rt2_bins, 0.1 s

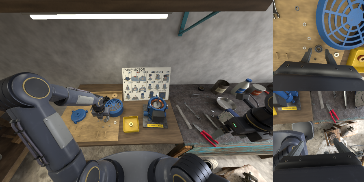R 173 -380 1172, 0 0 -100, 0 -100 0, 104. L 403 229 908, -1 0 -100, 0 -100 0, 46. Base. Camera 51 -3 1575, 69 -2 -73, -3 -100 0

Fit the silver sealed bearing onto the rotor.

0 128 128 128 128 128 128 14 128 128 121 128 127 128 149 128 128 128
